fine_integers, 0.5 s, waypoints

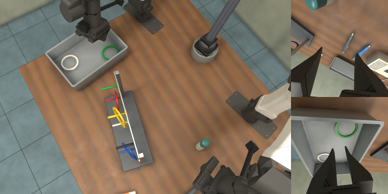R 289 -279 92, 25 11 -96, -26 96 4, 25. L 359 329 128, 29 -26 -92, 1 96 -27, 75. Camera 518 208 845, -24 -25 -94, -74 67 1
28908,-27933,9199,-3762,28503,1102,2498,35932,32929,12776,-467,28246,-3900,7500

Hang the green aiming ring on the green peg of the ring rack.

28594,-28462,7343,-3734,28422,630,2498,35932,32932,12776,-468,28247,-3900,7500
